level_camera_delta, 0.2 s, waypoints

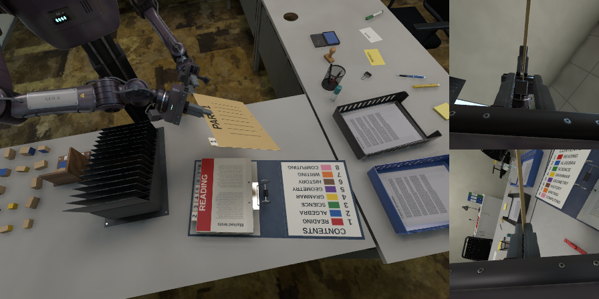R -84 539 402, 92 37 -12, -39 82 -43, 1. L -143 592 557, 31 -33 -89, 38 -82 43, 26. Base. Camera 1616, -5 89 46, 100 5 0

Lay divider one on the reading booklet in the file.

R500500500500500500499 L505495488 B500500500
